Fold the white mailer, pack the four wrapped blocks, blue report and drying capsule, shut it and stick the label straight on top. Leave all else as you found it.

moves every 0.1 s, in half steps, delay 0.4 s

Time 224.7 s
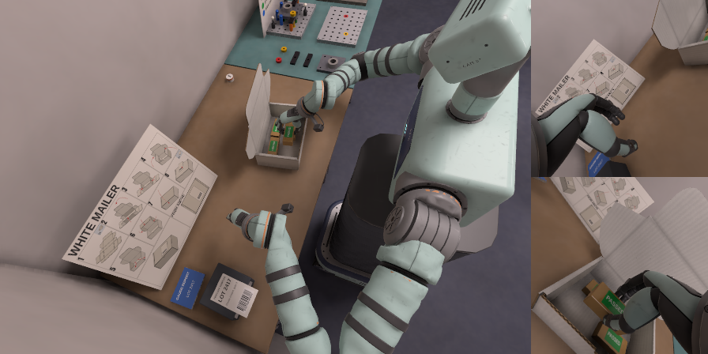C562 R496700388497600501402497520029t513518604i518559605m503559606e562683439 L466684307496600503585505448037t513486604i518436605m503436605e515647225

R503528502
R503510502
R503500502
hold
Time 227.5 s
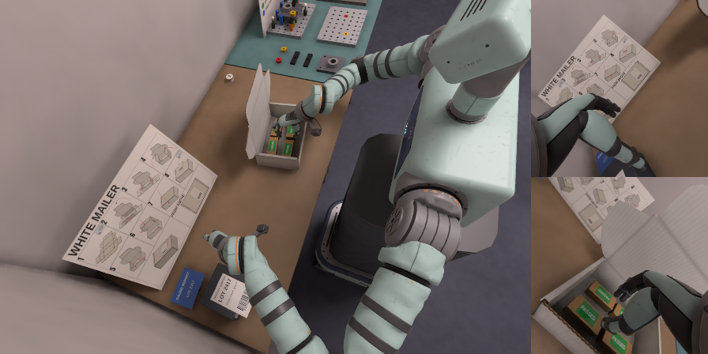C562 R498695392496600501402496520038t513514604i518564606m503565605e564682443 L447691292498600502589503454080t513508604i518413605m503412606e517649224

R540482590 L429522441498492499500
R540482590502500501500 L430522442497492501500
R542482591 L440520450497492501500
R542484591e588468525 L454514461497494501500
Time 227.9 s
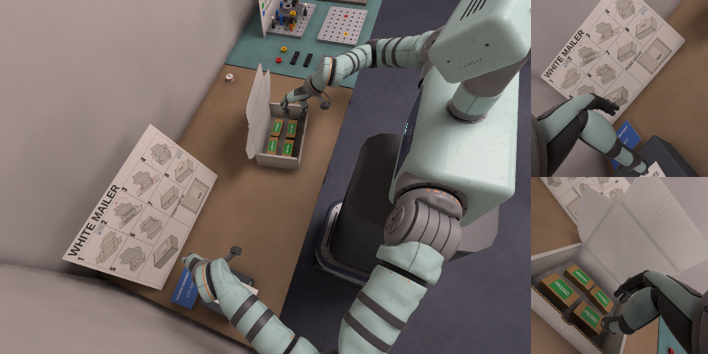C562 R506690412496600500402496521037t513514604i518564606m503564605e579676456 L431697279500600501591501459080t513510603i518411604m503410606e514652227

R541484588e583472515 L475504479
R538484581e575472509 L494498494
R530486562
R520490539
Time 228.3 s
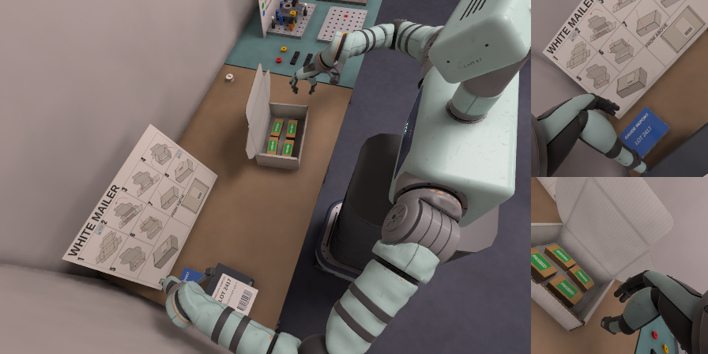C562 R514687432495600501402495520037t513514604i518564606m503564605e599668465 L418702267501600501593499463080t513510603i518411604m503410606e508656233

R509494520 L500498500
R503498507
hold
hold
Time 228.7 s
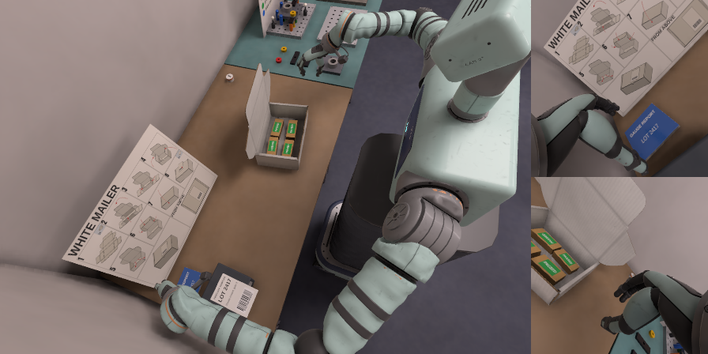C562 R521684446495600501402495520037t513514604i518564606m503564605e612663466 L417702266500600500593500464080t513510603i518411604m503410606e507656234

hold
hold
R503498502 L502494501
hold
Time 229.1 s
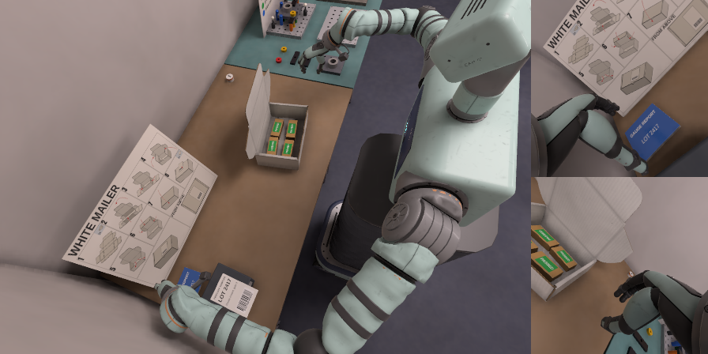C562 R521684446495600501402495521037t513514604i518564606m503564605e613663466 L417702266500600500593500464080t513510603i518411604m503410606e507656234

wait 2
R503498499 L498512506502496501500
L496530514502494501500
L494546517500494500500
R502498501 L494558517500494500500
